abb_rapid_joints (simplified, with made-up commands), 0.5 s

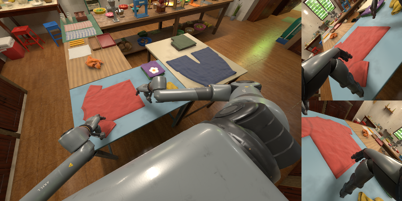R joints 19 66 -53 122 28 -47 44, 504 -179 104, 0 0 -100, 91 42 0, 96, tips 17 -13 122, 29 106 123, 6 107 125, -18 107 121. L joints 6 59 -53 134 5 -62 59, 420 136 103, 0 -1 -100, -97 26 0, 96, tips 17 13 122, 29 -106 123, 6 -107 125, -18 -107 121. Torso joints 706. Base. Camera 116 -32 688, 49 -25 -84, -46 -89 0
T_ROB_R: MoveAbsJ [19.4,66.4,-52.7,122.2,27.8,-46.8,44.2], v10, fine, tool0;
T_ROB_R: g_MoveTo 96.0;
T_ROB_R: Set_thumb [16.8,-12.7,121.9];
T_ROB_R: Set_index [29.1,106.0,123.5];
T_ROB_R: Set_middle [5.6,107.0,124.6];
T_ROB_R: Set_ring [-18.0,106.8,121.1];
T_ROB_L: MoveAbsJ [5.9,59.4,-52.9,133.7,5.5,-61.8,59.4], v10, fine, tool0;
T_ROB_L: g_MoveTo 96.0;
T_ROB_L: Set_thumb [16.9,12.7,121.9];
T_ROB_L: Set_index [29.1,-106.0,123.5];
T_ROB_L: Set_middle [5.6,-107.0,124.6];
T_ROB_L: Set_ring [-18.0,-107.0,121.0];
Set_torso [705.8];
Set_base [0.0,0.0,0.0];

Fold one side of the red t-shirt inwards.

T_ROB_R: MoveAbsJ [19.8,66.2,-52.8,121.7,28.3,-46.7,43.8], v60, fine, tool0;
T_ROB_L: MoveAbsJ [6.3,59.1,-52.9,133.1,5.9,-61.6,59.2], v40, fine, tool0;
Set_base [22.0,0.3,1.6];
